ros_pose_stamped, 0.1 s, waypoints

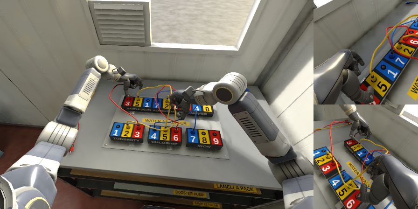R 473 -29 955, -16 31 -94, 89 46 0, 17, tips 17 24 107, 17 70 108, 6 43 74, -10 40 66, -22 39 60. L 646 166 889, -16 -30 -94, -88 47 0, 39, tips 14 -10 114, 15 -84 116, 7 -44 74, -10 -41 65, -21 -40 59. Base. Camera 114 8 1387, 68 6 -73, 9 -100 0
right_pose: {position: {x: 0.4735, y: -0.0290, z: 0.9553}, orientation: {x: -0.510, y: -0.842, z: -0.092, w: 0.150}}
right_gripper: {position: 0.0172}
right_thumb: {thumb_x: 0.0171, thumb_y: 0.0243, thumb_z: 0.1065}
right_index: {index_x: 0.0169, index_y: 0.0695, index_z: 0.1078}
right_middle: {middle_x: 0.0061, middle_y: 0.0435, middle_z: 0.0742}
right_ring: {ring_x: -0.0097, ring_y: 0.0404, ring_z: 0.0658}
right_little: {little_x: -0.0217, little_y: 0.0387, little_z: 0.0598}
left_pose: {position: {x: 0.6457, y: 0.1657, z: 0.8894}, orientation: {x: 0.506, y: -0.845, z: 0.088, w: 0.149}}
left_gripper: {position: 0.0391}
left_thumb: {thumb_x: 0.0145, thumb_y: -0.0098, thumb_z: 0.1143}
left_index: {index_x: 0.0150, index_y: -0.0840, index_z: 0.1156}
left_middle: {middle_x: 0.0066, middle_y: -0.0437, middle_z: 0.0740}
left_ring: {ring_x: -0.0102, ring_y: -0.0412, ring_z: 0.0652}
left_little: {little_x: -0.0213, little_y: -0.0397, little_z: 0.0586}
base: {forward: 0.0000, left: 0.0000, turn_left: 0.000}

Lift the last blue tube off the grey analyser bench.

right_pose: {position: {x: 0.4719, y: -0.0345, z: 0.9821}, orientation: {x: -0.509, y: -0.843, z: -0.093, w: 0.148}}
right_gripper: {position: 0.0170}
right_thumb: {thumb_x: 0.0171, thumb_y: 0.0245, thumb_z: 0.1065}
right_index: {index_x: 0.0174, index_y: 0.0705, index_z: 0.1079}
right_middle: {middle_x: 0.0062, middle_y: 0.0437, middle_z: 0.0735}
right_ring: {ring_x: -0.0099, ring_y: 0.0391, ring_z: 0.0647}
right_little: {little_x: -0.0216, little_y: 0.0387, little_z: 0.0599}
left_pose: {position: {x: 0.6441, y: 0.1678, z: 0.8949}, orientation: {x: 0.506, y: -0.844, z: 0.090, w: 0.150}}
left_gripper: {position: 0.0395}
left_thumb: {thumb_x: 0.0140, thumb_y: -0.0089, thumb_z: 0.1145}
left_index: {index_x: 0.0151, index_y: -0.0847, index_z: 0.1152}
left_middle: {middle_x: 0.0066, middle_y: -0.0437, middle_z: 0.0741}
left_ring: {ring_x: -0.0102, ring_y: -0.0402, ring_z: 0.0658}
left_little: {little_x: -0.0213, little_y: -0.0398, little_z: 0.0584}
base: {forward: 0.0000, left: -0.0001, turn_left: 0.000}
